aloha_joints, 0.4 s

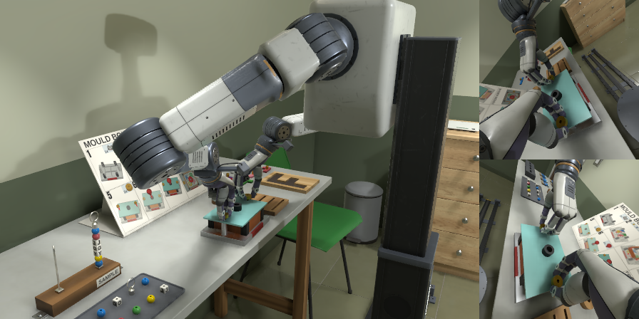R joints 16 48 -57 120 34 -49 8, 371 -109 80, -1 0 -100, 60 80 0, 16, tips 15 32 125, 23 63 125, 5 63 125, -11 43 56, -22 42 51. L joints 50 44 -92 113 56 -39 -9, 364 49 80, 0 0 -100, -16 99 0, 16, tips 16 -31 124, 24 -62 126, 6 -62 126, -10 -43 56, -22 -42 51. Torso joints 859. Base. Camera -198 970 574, 46 -83 -30, -87 -49 1
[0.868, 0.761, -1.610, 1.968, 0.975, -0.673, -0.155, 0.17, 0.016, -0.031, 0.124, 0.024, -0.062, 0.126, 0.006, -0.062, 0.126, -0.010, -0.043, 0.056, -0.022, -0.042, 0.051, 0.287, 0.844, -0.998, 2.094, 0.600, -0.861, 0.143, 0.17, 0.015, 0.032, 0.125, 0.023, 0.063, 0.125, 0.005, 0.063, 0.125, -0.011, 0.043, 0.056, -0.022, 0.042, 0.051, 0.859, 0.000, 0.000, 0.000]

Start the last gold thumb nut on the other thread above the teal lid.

[1.051, 0.625, -1.720, 1.739, 1.693, -0.876, -1.200, 0.01, 0.016, -0.044, 0.120, 0.022, -0.053, 0.123, 0.006, -0.054, 0.123, -0.011, -0.042, 0.056, -0.022, -0.042, 0.051, -0.002, 0.584, -0.807, 2.174, -0.051, -1.243, 0.782, 0.02, 0.017, 0.046, 0.121, 0.022, 0.057, 0.123, 0.006, 0.058, 0.123, -0.011, 0.044, 0.055, -0.021, 0.041, 0.051, 0.859, 0.000, 0.000, 0.000]
